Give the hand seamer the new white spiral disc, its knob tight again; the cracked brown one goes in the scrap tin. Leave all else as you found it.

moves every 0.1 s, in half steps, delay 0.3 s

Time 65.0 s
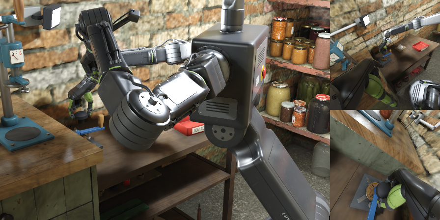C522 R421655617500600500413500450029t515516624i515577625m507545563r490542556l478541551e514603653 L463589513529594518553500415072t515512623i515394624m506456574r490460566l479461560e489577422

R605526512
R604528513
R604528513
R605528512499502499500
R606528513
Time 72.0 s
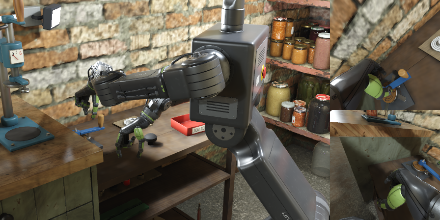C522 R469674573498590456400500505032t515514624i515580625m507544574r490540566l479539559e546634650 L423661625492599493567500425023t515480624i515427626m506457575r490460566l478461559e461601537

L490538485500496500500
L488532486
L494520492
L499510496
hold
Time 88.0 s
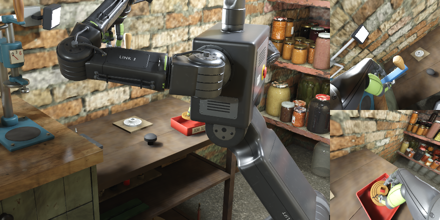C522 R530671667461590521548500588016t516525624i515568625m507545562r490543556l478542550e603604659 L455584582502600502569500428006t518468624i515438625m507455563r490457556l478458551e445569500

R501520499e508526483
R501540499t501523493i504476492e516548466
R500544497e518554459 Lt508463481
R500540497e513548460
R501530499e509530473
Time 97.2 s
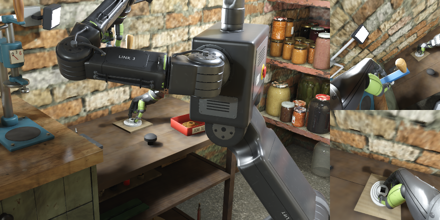C522 R465683674464590474441500580017t516525624i515568625m506545562r490542556l478542551e572621661 L455585582502600502569500428006t515468624i515438625m507455563r490457556l478458551e445569500

R452454446500502500500
R439464430t502513497i502487497r500501500
R433470422t501515496i502485496
R433470422t502518495i503483495
R433470422t502520494i503480494e422526469
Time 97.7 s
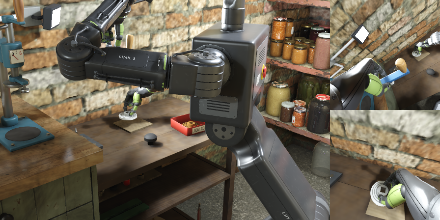C522 R459672667464590474441500581017t516525624i515568625m506545562r490542556l478542551e568622662 L455585582502600502569500428006t515468624i515438625m507455563r490457556l478458551e445569499

R433470422501502501500t502523494i503478493e419520466
R432472424t502523493i503477492e416516461
R433472422
R432470421
R433470422
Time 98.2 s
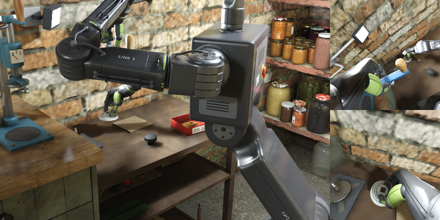C522 R440664646464590475442500581016t516525624i515568625m506545562r490543556l478542551e548630653 L455585582502600502569500428006t515468624i515438625m507455563r490457556l478458551e445569500

R433472425500502500500
R435474426e420486448
R451490442
R472514465
R490522485
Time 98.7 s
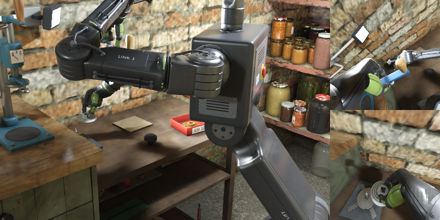C522 R421657625464590475442500582016t516525624i515568625m506545562r490543556l478542551e525632640 L455585582502600502569500428006t515468624i515438625m507455563r490457556l478458551e445569500

R499510496
hold
hold
R503500500
R503510500
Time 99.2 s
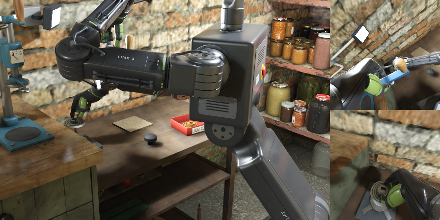C522 R413659617464590475443500582016t516525624i515568625m506545562r490543556l478542551e517631633 L455585582502600503569500428006t515468624i515438625m507455563r490457556l478458551e445569500

R504520501500498497500 Lt507463481
R503524500
R503522500500500500500
R503512497
R501502499
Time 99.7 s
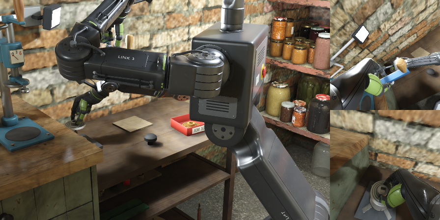C522 R414662617465590475442500582016t516525624i515568625m506545562r490543556l478542551e518632633 L455585582502600503569500428006t515468624i515438625m507455563r490457556l478458551e445569500

hold
hold
hold
R503500500
R503506500
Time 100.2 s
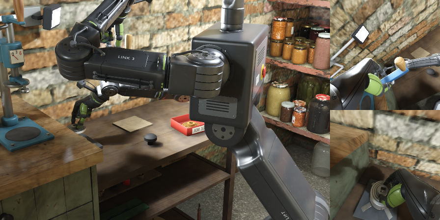C522 R414665617465590475442500582016t516525624i515568625m506545562r490543556l478542551e519633632 L455585582502600503569500428006t517468624i515438625m507455563r490457556l478458551e445569500

R503508500
R501508499
R501508499
R501508499 Lt504463481
R501508499
R501508499
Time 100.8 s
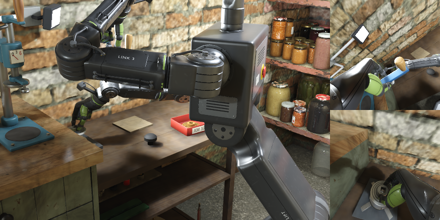C522 R414668617465590475442500582016t516525624i515568625m506545562r490543556l478542551e519633632 L455585582502600503569500428006t517468624i515438625m507455563r490457556l478458551e445569500

R501508499
R501508499
R503508500
R503506500
R503506500
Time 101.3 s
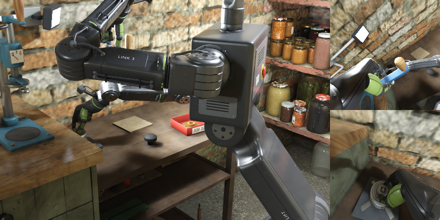C522 R414671617465590475442500582016t516525624i515568625m506545562r490543556l478542551e519634631 L455585582502600503569500428006t517468624i515438625m507455563r490457556l478458551e445569500

R501508499 Lt503463481
R501508499
R501508499
R501508499
R503508500
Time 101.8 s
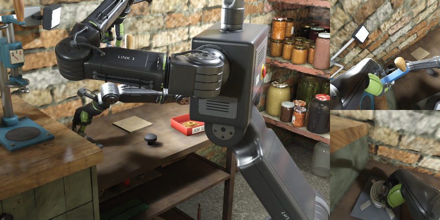C522 R414673617465590475442500582016t516525624i515568625m506545562r490543556l478542551e520635630 L455585582502600503569500428006t516468624i515438625m507455563r490457556l478458551e445569500

R503508500
R503508500
R501508499
R501508499
hold
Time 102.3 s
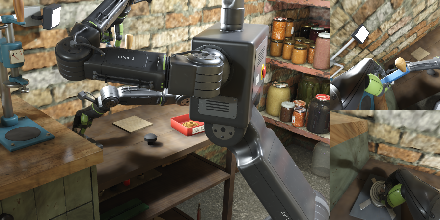C522 R414676617465590475442500582016t517525624i515568625m506545562r490543556l478542551e520636629 L455585582502600503569500428006t515468624i515438625m507455563r490457556l478458551e445569500

R503498500
hold
hold
hold
hold
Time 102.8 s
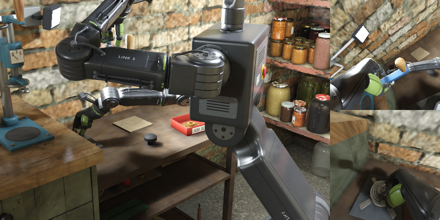C522 R414677617465590475442500582016t517525624i515568625m506545562r490543556l478542551e520636629 L455585582502600503569500428006t515468624i515438625m507455563r490457556l478458551e445569500

hold
Rt500512497i501488497
Rt499500500i500499500
Rt500498500i500502500
R503498500t500496500i500504500
Rt500490500i500511500m500499503r500499502l500499501
Rt499488500i500513500m500499506r500498504l500500503
Rt499491500i501513500r500499503l500499504
Rt499497500i501509500m500500506r500499506
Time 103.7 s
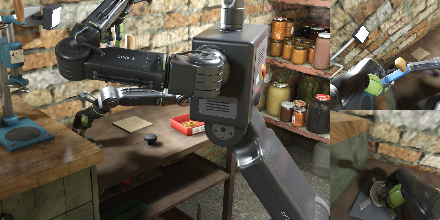C522 R414677617465590475442500582020t517522624i515570625m506545562r490543556l478542551e520636629 L455585581502600503569500428006t515468624i515438625m507455563r490457556l478458551e445569500

Ri500501500m500500506l501498504
Rt498500500i499496500m500500505r500499505
Rr500500502l501499503
Rr500500502l500500502
R501482499t499501500
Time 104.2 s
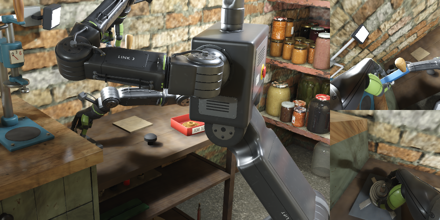C522 R414677617465590475442500582037t516512624i516585625m506543571r490541563l478540556e520636629 L455585582502600503569500428006t515468624i515438625m507455563r490457556l478458551e445569500

R501456499t500506500i501494500m500500499r500500499
R503432500500498500500t500501500i500499500m500500501r500499500
R511420500503494500500
R527432504506484500500t500489500i500511500m500500501r500500501
R547466506508474497500
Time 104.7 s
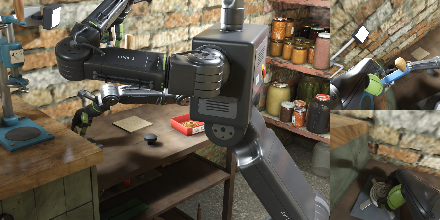C522 R414673617465590475442500582033t515514624i515580625m506543574r490540566l478539559e520635630 L455585582502600503569500428006t515468624i515438625m507455563r490457556l478458551e445569500

R560494507510468496500t500493500e548494554
R561504506511464497500e553492554
R561508506511464497500e555490550
R562510504511464497500
R561510506511466497500 L497508503
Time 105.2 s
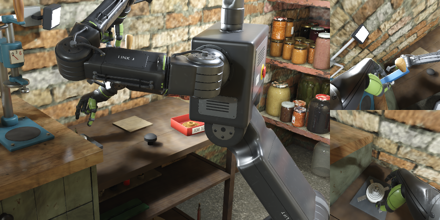C522 R423660618471592475429497570045t515506624i515588625m506543575r490540566l478539559e526633640 L455585582502600503569500428006t515468624i515438625m507455563r490457556l478458551e445569500

R561510506511466497500 L488526513
R561510506511464497500 L478546526
R559510504511464497500 L471562536501500499500
R561508506511466497500 L465572542
R562508504511466497500 L464576543501502499500
